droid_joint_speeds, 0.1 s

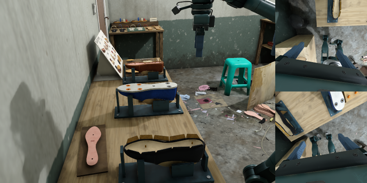R joints 117 20 -96 81 -66 98 -119, 476 -68 336, 0 0 -100, 0 -100 0, 110. L joints -11 129 44 113 -44 97 -135, 323 262 404, 0 0 -100, 0 -100 0, 110. Torso joints 370. Base. Camera 525 727 541, 20 -88 -43, -98 -20 -5

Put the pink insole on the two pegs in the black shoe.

[0.01, 0.01, 0.01, 0.03, 0.01, 0.00, 0.03, 0.00, 0.03, -0.02, 0.00, 0.02, 0.00, 0.01, 0.01, 0.00, 0.000, 0.159, -0.083, 0.53]
